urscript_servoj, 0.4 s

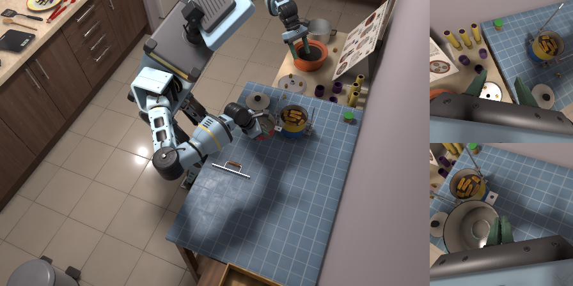R joints 118 60 -82 126 -104 66 32, 503 -184 180, 45 35 -82, 61 -79 0, 4. L joints 119 76 -79 123 -93 63 13, 509 294 206, 50 -34 -79, -58 -82 -1, 60. Torso joints 384. Base. Camera 764 -1016 1376, -30 49 -82, 91 41 -9
servoj([2.0568, 1.0449, -1.4299, 2.2057, -1.8092, 1.1524, 0.5545]) # right
rq_move(245) # right
servoj([2.0712, 1.3269, -1.3836, 2.1415, -1.6191, 1.0912, 0.2327]) # left
rq_move(116) # left
set_torso([0.384])
set_base([0.000, 0.000, 0.0000])

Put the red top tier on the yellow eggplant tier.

servoj([2.1690, 0.8270, -1.3706, 1.9515, -1.6948, 1.2659, 0.5117]) # right
rq_move(254) # right
servoj([2.0662, 1.3279, -1.3870, 2.1415, -1.6216, 1.0863, 0.2314]) # left
set_torso([0.385])
set_base([0.000, 0.000, 0.0001])
